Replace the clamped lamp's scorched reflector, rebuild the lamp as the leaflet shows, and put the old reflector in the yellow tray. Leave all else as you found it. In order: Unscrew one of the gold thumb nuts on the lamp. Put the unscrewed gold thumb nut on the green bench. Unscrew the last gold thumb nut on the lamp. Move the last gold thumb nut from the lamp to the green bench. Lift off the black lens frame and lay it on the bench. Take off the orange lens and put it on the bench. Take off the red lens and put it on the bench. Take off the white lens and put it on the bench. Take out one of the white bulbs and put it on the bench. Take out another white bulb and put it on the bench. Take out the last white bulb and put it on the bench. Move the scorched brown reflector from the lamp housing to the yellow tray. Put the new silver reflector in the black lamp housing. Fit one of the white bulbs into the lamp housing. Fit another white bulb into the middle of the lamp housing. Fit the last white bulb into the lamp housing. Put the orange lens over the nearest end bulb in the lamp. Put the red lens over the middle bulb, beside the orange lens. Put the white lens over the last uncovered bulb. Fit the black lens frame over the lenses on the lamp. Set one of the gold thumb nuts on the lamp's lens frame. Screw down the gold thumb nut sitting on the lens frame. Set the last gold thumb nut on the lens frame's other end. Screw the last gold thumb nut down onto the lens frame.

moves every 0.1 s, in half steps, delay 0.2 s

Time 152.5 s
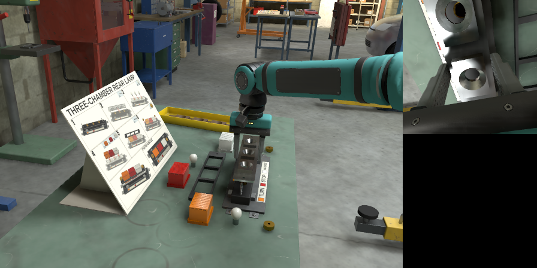C523 R539618482500600500402501521055

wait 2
R504498498
R504500498
R504506498
R502510498
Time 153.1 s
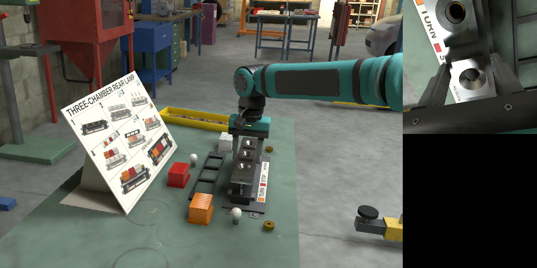C523 R538619482500600500402500522055

hold
hold
hold
hold
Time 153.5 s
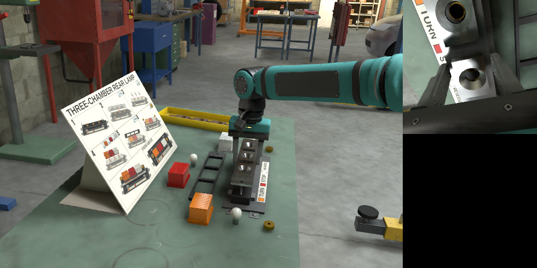C523 R539621482500600500402500522055

R502506500
R502518500
R502530500
R502534498
R502532498
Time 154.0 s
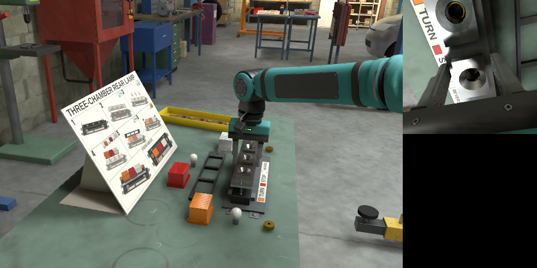C523 R538623482500600500402500522055

R502526498
R502516498
hold
hold
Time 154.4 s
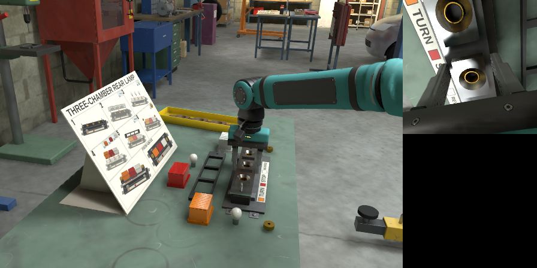C523 R539628482500600500402500522055

hold
R502500498500500500521
hold
hold
hold
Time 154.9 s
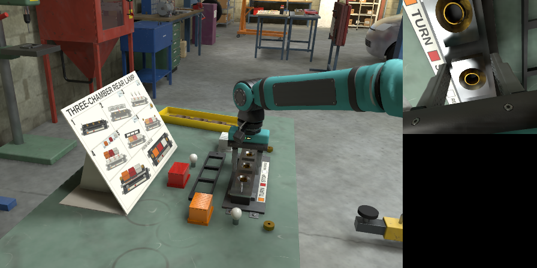C523 R539629482500600500402500522055

R502490498
R502476500
R504456506
R506434521
